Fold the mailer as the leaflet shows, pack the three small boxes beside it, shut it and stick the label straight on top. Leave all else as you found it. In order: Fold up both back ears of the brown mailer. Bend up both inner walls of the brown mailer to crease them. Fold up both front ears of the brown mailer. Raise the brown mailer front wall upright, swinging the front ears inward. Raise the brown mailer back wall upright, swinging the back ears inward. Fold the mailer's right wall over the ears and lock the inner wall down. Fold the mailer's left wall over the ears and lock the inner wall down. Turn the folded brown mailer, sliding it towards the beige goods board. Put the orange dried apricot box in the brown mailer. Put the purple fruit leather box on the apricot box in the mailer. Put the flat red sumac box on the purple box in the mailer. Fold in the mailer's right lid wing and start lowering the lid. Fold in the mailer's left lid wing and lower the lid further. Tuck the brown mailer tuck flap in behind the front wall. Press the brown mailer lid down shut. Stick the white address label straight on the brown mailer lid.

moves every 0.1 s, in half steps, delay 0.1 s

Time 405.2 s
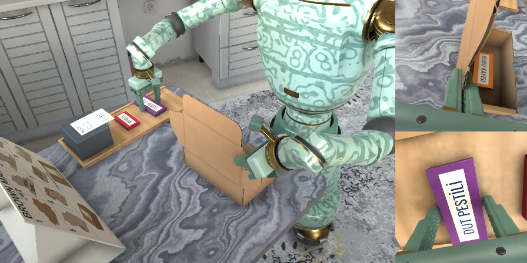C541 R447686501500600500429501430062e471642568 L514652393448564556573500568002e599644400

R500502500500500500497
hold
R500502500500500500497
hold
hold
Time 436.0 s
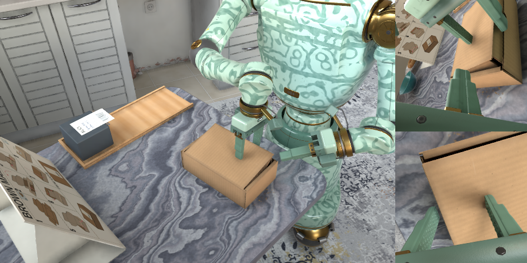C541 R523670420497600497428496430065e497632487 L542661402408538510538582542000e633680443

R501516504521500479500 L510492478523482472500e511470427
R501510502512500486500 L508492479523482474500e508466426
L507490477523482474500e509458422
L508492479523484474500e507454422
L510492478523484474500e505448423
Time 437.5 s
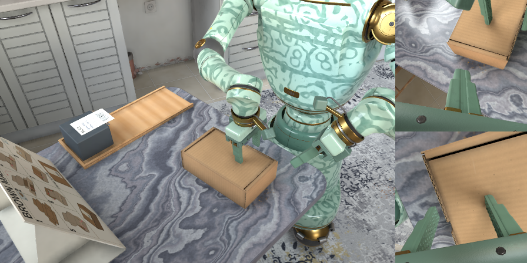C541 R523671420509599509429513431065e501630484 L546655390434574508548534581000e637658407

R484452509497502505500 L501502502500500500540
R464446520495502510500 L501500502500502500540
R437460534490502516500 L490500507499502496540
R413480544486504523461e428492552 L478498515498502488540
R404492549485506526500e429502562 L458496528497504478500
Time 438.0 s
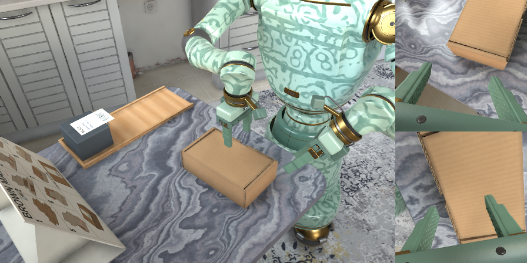C541 R511660427498600502427500432050e488624491 L544655391436577508550533580109e634656405

R402496549486504528500e434502564 L446492536495506470500
R405496551486504528500e441502566 L439490540494506468500
R401494552486504528500e445506572 L436490543494506466500
R401494552485504526500 L436488543493506464500
R401496552486504528500 L434488544493506464500
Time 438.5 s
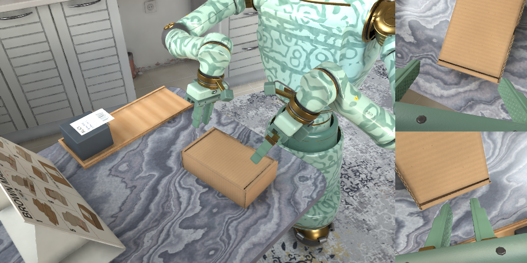C541 R489658439476597490427476436026e475626506 L530652401459591507561522576110e616644396

R400494550484506528500 L432488544493506464500e384420498
R404494549486506528500 L434490544494506466500e387424512
R402494549486504528500 L436488543494506466500e388422524
R404496549485504526500 L441490539494506468500
R405494551484504528500 L454492533495506476500
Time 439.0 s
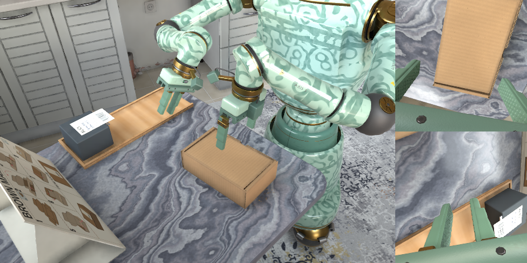C541 R463656452453586479434450444026e467632526 L512649412490599502570506571110e587625397

R405494551484506528500 L470496524495504485500
R406494548486506528500 L487498510
R404494549484504528500 L495500504499500498500
R405494551484504528500
R407494550485504526500
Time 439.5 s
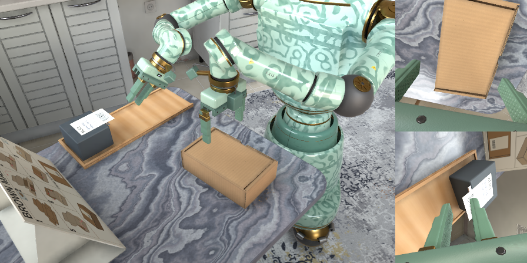C541 R438654465433568471447428455026e465636548 L507647416500600500572500570110e575616403

R426496540488504521500
R451498526490502516500
R476500512
R493500504
hold
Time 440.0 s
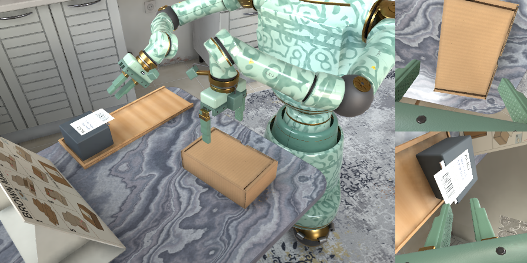C541 R424653473424556467457418462026e466634562 L507647416500600500572500570110e574616403

hold
R499508503495494504500
R497516505487488506500
R494524508480480510500
R494526506476476512500
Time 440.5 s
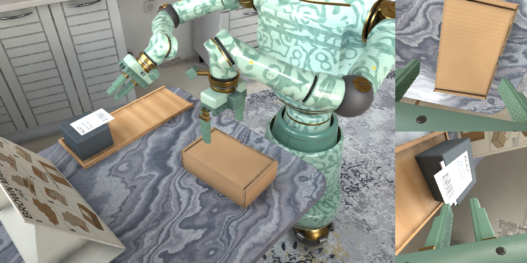C541 R423655473424551460461415465026e466633566 L507647416500600500572500570110e574616403

R494526506474474512500
R494526508474474512500
R494526508474472512500
R494528508474472512500
R494526508474472512500
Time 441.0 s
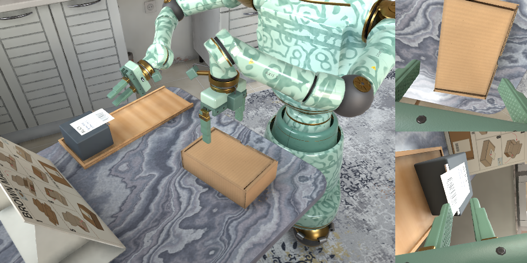C541 R421661475432531434478405477026e471632580 L507647416500600500572500570110e575616403

R495524506476474512500
R496522501478476511500
R493522498481480512500
R486520490488488510500
R483514478494494506500
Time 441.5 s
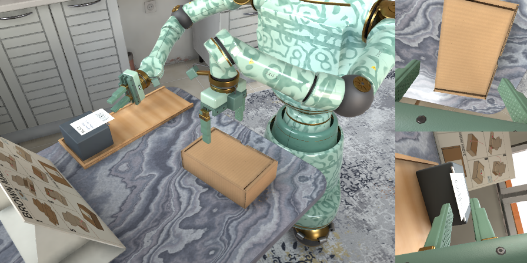C541 R419667475445511417491401493026e478642585 L507647416500600500572500570110e575616403

R483504474495498506500
R487504479
R492504488
hold
hold
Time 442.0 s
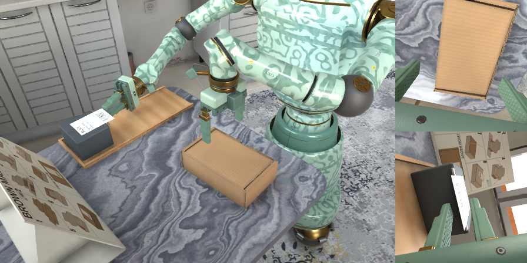C541 R416668470446507416494400495026e481651578 L507647416500600500572500570110e574616403

hold
hold
R501502502500500500474
hold
hold
hold
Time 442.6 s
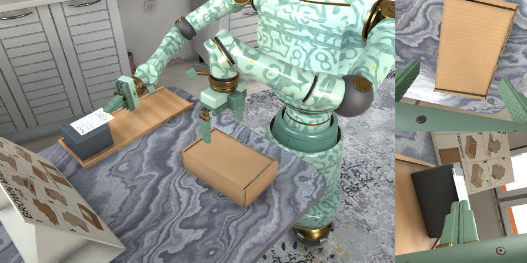C541 R416668471446507416494400495000e481651578 L507647416500600500572500570110e574616403

hold
hold
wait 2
R503494501
R506484505
R515466514498500501500
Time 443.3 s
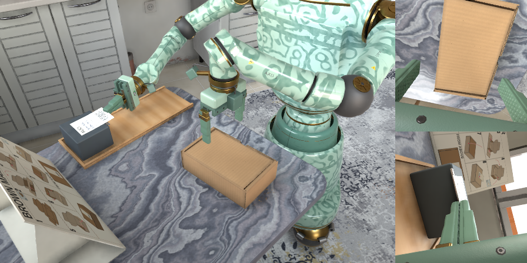C541 R416667470446507416494400495000e481650578 L507648416500600500572500570110e574616403

R526452523
R543448524
R559454515500498500500
R575470493
R588488473500496500500
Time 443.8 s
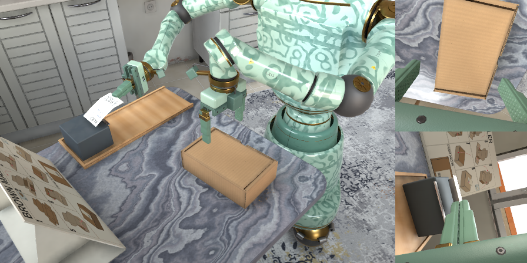C541 R427655475446507416494400495000e477638587 L507647416500600500572500570110e574616403

R594498458502496499500
R596502453502496499500e494520473
R598502453500496500500e497530463
R598502453499496498500
R595502454499496498500
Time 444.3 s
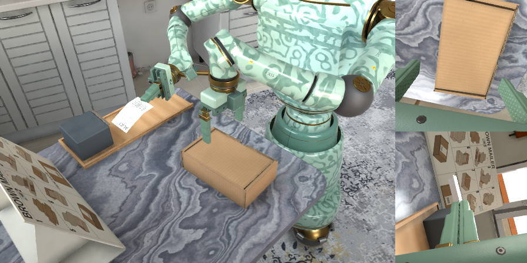C541 R451655463448508415494400494000e477641583 L507647416500600500572500570110e574616403

R595502454500496500500
R595504454500496500500
R598502453501496497500
R598502453e527554431
R598502453500496500500e532552427
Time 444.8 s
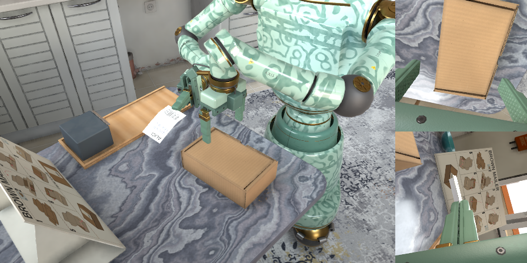C541 R476655451451510413493401493000e481656569 L507647416500600500572500570110e574616403

R596502453500496500500e540552427
R593504454500496500500e547548429
R593506454e553544427
R591506455500498500500e555540428
R583510455501498497500
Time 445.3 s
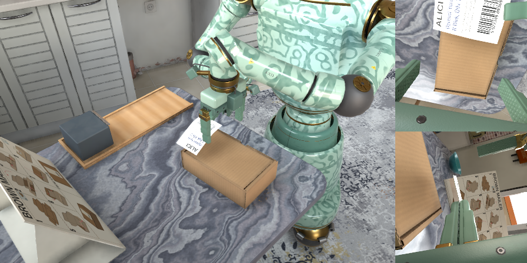C541 R500656438453510412493400493000e492669550 L507647416500600500572500570110e575616403

R572512457
R556510466
R541508477
R520506490
hold
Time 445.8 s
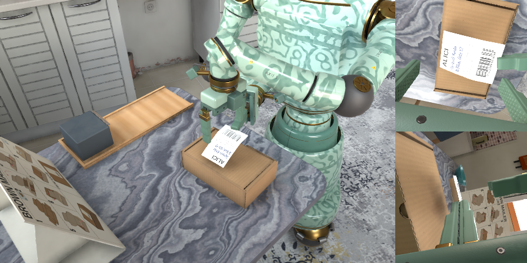C541 R515658429454511412492401492000e505676537 L507647416500600500572500570110e574616403

R500504500
hold
R502504499 L500502500500500500460
R506516500502502499500 L500510500500500500460
R511528501503504497500 L501520502500500500460
R509532503512502490500 L503538501500500500460
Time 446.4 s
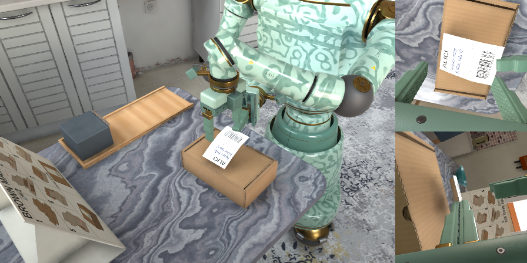C541 R515660428454511412492401492000e506676536 L507648416500600500572500570073e574616403

R508528504519500481500e518504490 L504552499500500500464
R506524505526500475500e521504485 L502558499
R503520503528500475500 L502554499
R505518503526500477500 L503542501
R505518503521500481500 L503528501
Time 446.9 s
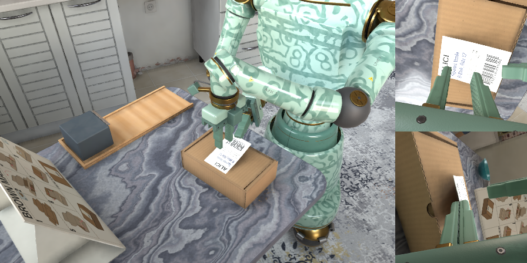C541 R517667429457536417474407473000e513678533 L507661416501600500572500570028e576627404

R503512503513500488500 L501514502501500502500
hold
hold
hold
hold
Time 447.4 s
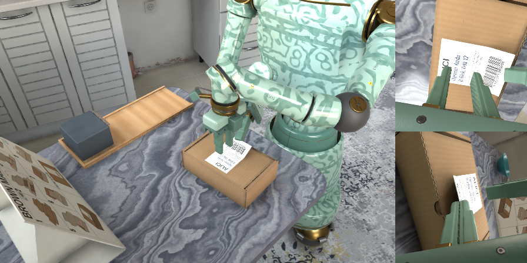C541 R518668429460546420467412466000e515679532 L507664416500600500572500570028e577629405

L500528500
L500552500
L500554500
L500538500
L501526502
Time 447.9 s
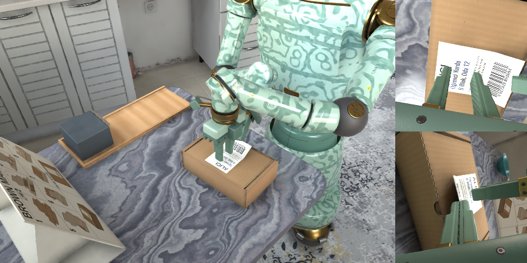C541 R518668429460545420467412466000e515679532 L507671416500600500572500570028e577634406

L501520502
L501516502
hold
hold
R501496502500500500510
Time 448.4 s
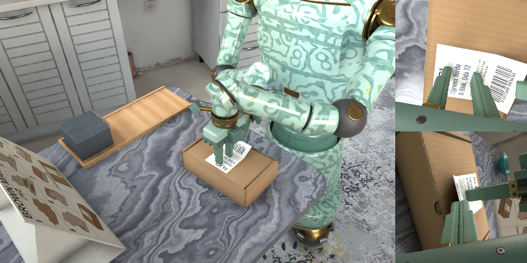C541 R517669429460546420467412466000e515678532 L507673416500600500572500570028e578635407

R501494502500500500509
hold
R501498504
R500496513 L500514500
R494494521498500501500 L501512502
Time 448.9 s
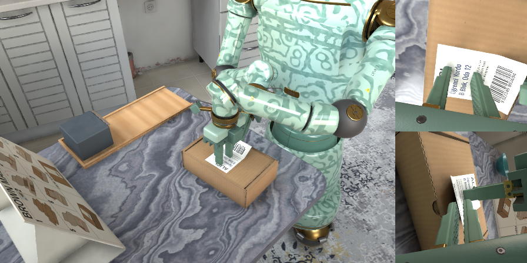C541 R518667430460546420467412466008e516679532 L507674416500600499572501570028e578636407

R475486533495500504500 L509494508
R452478540490502509500 L516478518
R430472543485502513500 L529478533
R412470540484500515500e413468565 L538494541
R403470532486500515500e409458564 L528516531
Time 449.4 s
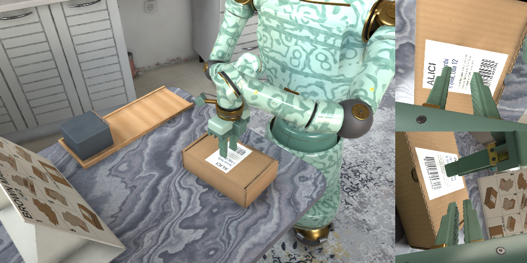C541 R506662439457536417473407473008e508678542 L512670420499600500572501570028e580634404

R400470527487500512500 L512526513
R400468527488500510500 L503526503
R400466527488500510500 L500518500
R399464525490500509500 L500512500
R403466524492500507540 L500510500
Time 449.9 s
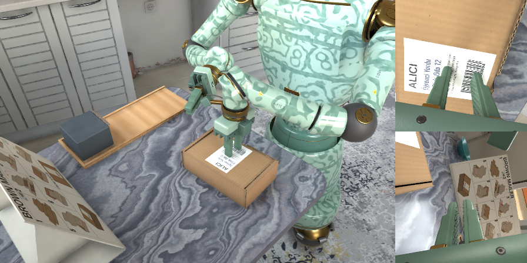C541 R480652447454522414483403484008e488665559 L514674423499600500572501570028e583636404

R422472520494500506540 L502492499
R445482513495500504540 L505472496
R473490506497500503540 L516446483
R493496504499502503540 L531432465e520446464
R501502502500502500524 L546434446e539448458
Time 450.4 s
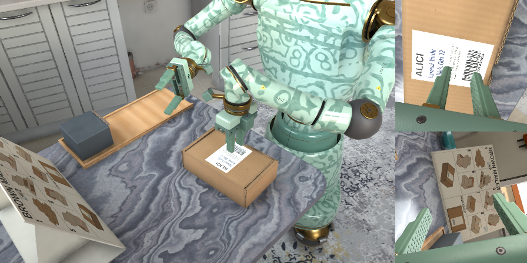C541 R465646451454516413487402488097e480655568 L516666420500600500572501570028e583632401

L556442432499500498540e556450457
L560446425499500498540e561450460
L560448429499500498540
L549460443500500500540
L534474460500500500521e536462482
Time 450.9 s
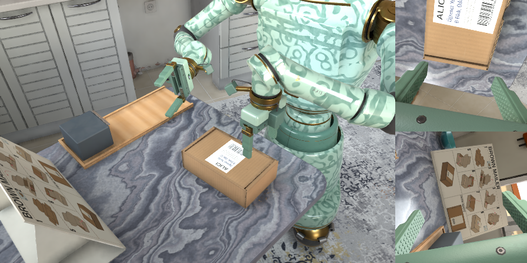C541 R465646451453517413487402488110e480655568 L530651403500600500572500570104e597620391

L517488480e520470490
hold
hold
hold
hold
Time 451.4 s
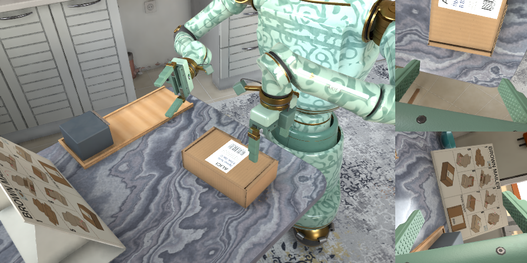C541 R465646451453517413487402488110e480655568 L533648399500600500572500570110e602616389

hold
hold
hold
hold
hold
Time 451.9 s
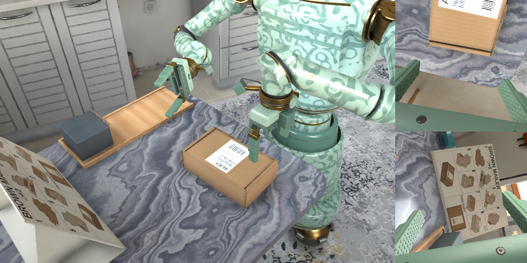C541 R465646451453517413487402488110e480655568 L533648399500600500572500570110e602616389

hold
hold
hold
hold
hold
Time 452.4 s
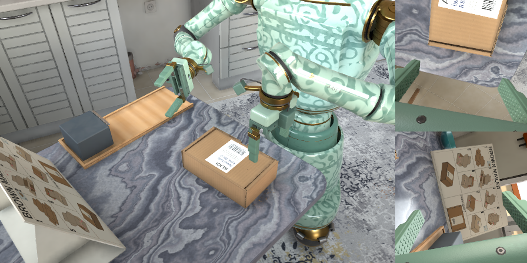C541 R465646451453517413487402488110e480655568 L533648399500600500572500570110e602616389

done
